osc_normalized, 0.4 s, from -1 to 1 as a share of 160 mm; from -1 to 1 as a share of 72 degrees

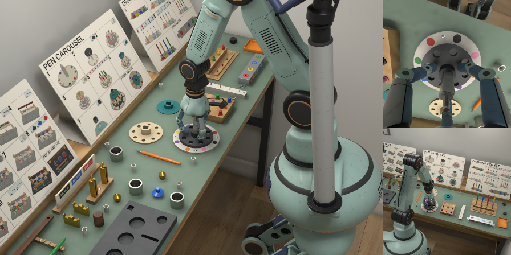R 319 -111 37, -1 -1 -100, 40 92 -2, 46, tips 0 -31 146, 27 16 147, -26 15 146. Base. Camera -34 1311 1187, 20 -77 -61, -97 -25 0

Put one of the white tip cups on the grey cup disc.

[0.002, 0.000, 0.237, 0.000, 0.000, 0.000, 0.35, 0.000, 0.000, 0.000, -0.002, -0.008, 0.000, 0.000, 0.000, 0.000, 0.000, 0.000, 0.000]
